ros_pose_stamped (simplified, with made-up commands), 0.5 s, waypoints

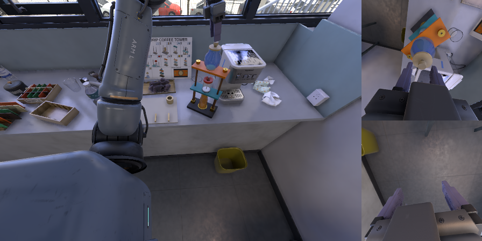R 531 -256 947, 0 0 -100, 0 -100 0, 94. L 436 683 1484, 24 0 -97, 1 100 0, 43. Base. Head 81 55. Camera 172 71 1717, 9 57 -82, 99 -16 0
right_pose: {position: {x: 0.5309, y: -0.2558, z: 0.9473}, orientation: {x: -1.000, y: 0.000, z: 0.000, w: 0.000}}
right_gripper: {position: 0.0940}
left_pose: {position: {x: 0.4357, y: 0.6832, z: 1.4845}, orientation: {x: 0.004, y: 0.993, z: 0.000, w: 0.120}}
left_gripper: {position: 0.0430}
base: {forward: 0.0000, left: 0.0000, turn_left: 0.000}
head: {pan: 1.409, tilt: 0.959}

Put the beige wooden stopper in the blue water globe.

right_pose: {position: {x: 0.5297, y: -0.2556, z: 0.9467}, orientation: {x: -1.000, y: 0.000, z: 0.000, w: 0.000}}
left_pose: {position: {x: 0.3329, y: 0.6742, z: 1.4892}, orientation: {x: 0.004, y: 0.992, z: -0.002, w: 0.124}}
base: {forward: 0.0000, left: 0.0001, turn_left: 0.000}
head: {pan: 1.407, tilt: 0.959}
